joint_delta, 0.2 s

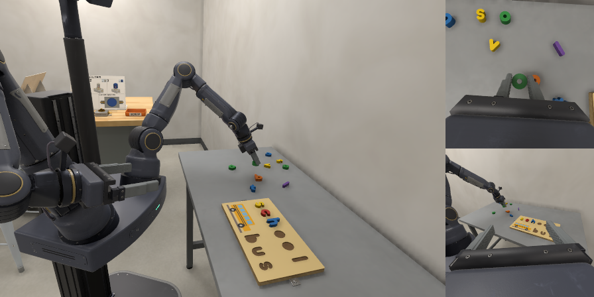R joints 25 -16 -22 131 56 86 50, 295 -224 293, 51 84 -17, 86 -52 4, 110. L joints 56 25 39 106 108 -33 53, 496 445 81, 44 22 -87, 45 -89 0, 32. Torso joints 505. Base. Camera 581 -654 558, -21 91 -36, 97 24 5

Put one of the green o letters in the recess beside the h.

L440508503526468487538468 B500500500
